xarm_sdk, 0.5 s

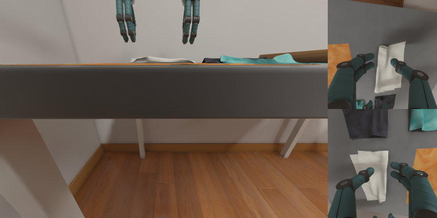R 614 -78 79, 14 0 -99, -99 -1 -14, 36, tips 0 -27 145, 12 26 146, -12 26 146. L 619 113 85, 15 -1 -99, 99 1 15, 36, tips 0 27 145, 12 -26 146, -12 -26 146. Base. Head 0 23. Camera 176 0 2, 92 0 -39, 0 -100 0
right.set_servo_cartesian([614.0, -77.8, 79.1, -172.1, -0.2, -89.6])
right.set_gripper_position(245)
right.move_thumb(0.0, -27.4, 145.3)
right.move_index(11.5, 25.9, 146.4)
right.move_middle(-11.5, 26.2, 146.4)
left.set_servo_cartesian([618.9, 112.9, 85.2, 171.2, 0.6, 90.4])
left.set_gripper_position(244)
left.move_thumb(0.0, 27.3, 145.4)
left.move_index(11.5, -26.1, 146.4)
left.move_middle(-11.5, -25.9, 146.5)
base.move(0.0, 0.0, 0.0)
head.move(0.1, 22.9)

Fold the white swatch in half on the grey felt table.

right.set_servo_cartesian([614.3, -78.1, 81.3, -172.3, -0.2, -89.6])
right.set_gripper_position(248)
right.move_thumb(0.0, -27.9, 145.4)
right.move_index(11.5, 26.7, 146.7)
right.move_middle(-11.5, 26.4, 146.5)
left.set_servo_cartesian([619.4, 113.0, 86.9, 172.0, 0.5, 90.5])
left.set_gripper_position(249)
left.move_thumb(0.0, 27.8, 145.6)
left.move_index(11.5, -26.4, 146.5)
left.move_middle(-11.5, -25.9, 146.6)
base.move(0.0, -0.2, 0.0)
